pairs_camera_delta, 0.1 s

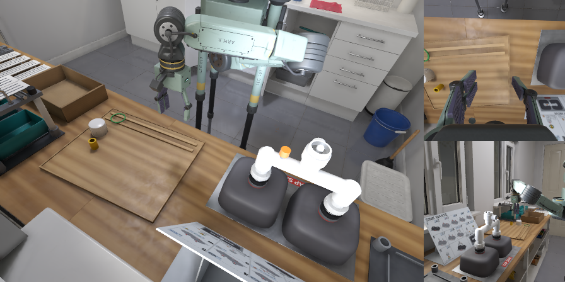R -113 -93 708, -7 70 71, 88 38 -28, 71. Base. Camera 659, 7 -69 -72

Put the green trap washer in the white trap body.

position x=-48 y=-8 z=+39 rotation rx=+0.3 ry=-0.2 rz=+0.3 | base forward=+0 left=+0 turn_left=+0.0
